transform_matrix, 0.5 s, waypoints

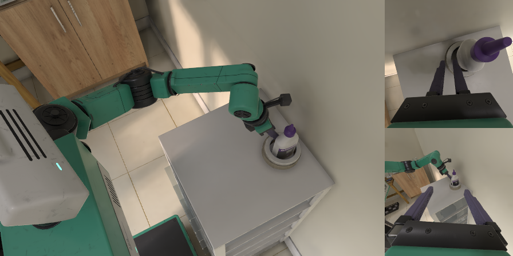R 385 -300 283, 43 86 -27, 83 -49 -25, 80. L 582 73 65, 43 -8 -90, -18 -98 0, 18. Camera 250 -253 879, 14 48 -87, 89 -44 -10
right matrix: 0.347 0.834 0.429 0.385 0.121 -0.493 0.861 -0.300 0.930 -0.247 -0.272 0.283; gripper: 0.080
left matrix: 0.884 -0.176 0.434 0.582 -0.158 -0.984 -0.078 0.073 0.441 0.000 -0.898 0.065; gripper: 0.018

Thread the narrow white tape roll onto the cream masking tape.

right matrix: 0.346 0.834 0.430 0.385 0.122 -0.494 0.861 -0.299 0.930 -0.245 -0.273 0.284
left matrix: 0.885 -0.178 0.431 0.545 -0.158 -0.984 -0.080 0.113 0.438 0.003 -0.899 0.156; gripper: 0.071
